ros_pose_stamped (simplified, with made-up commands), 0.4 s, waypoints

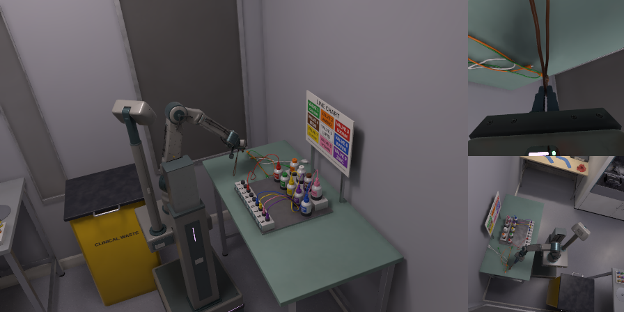R 196 -472 125, 55 -44 -71, 63 78 1, 4. Base. Camera -1606 340 1295, 78 -33 -53, -44 -89 -9
pose: {position: {x: 0.1955, y: -0.4718, z: 0.1246}, orientation: {x: 0.310, y: 0.871, z: -0.124, w: 0.361}}
gripper: {position: 0.0039}
base: {forward: 0.0000, left: 0.0000, turn_left: 0.000}

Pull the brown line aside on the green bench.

pose: {position: {x: 0.2059, y: -0.4427, z: 0.1207}, orientation: {x: 0.297, y: 0.875, z: -0.119, w: 0.362}}
gripper: {position: 0.0000}
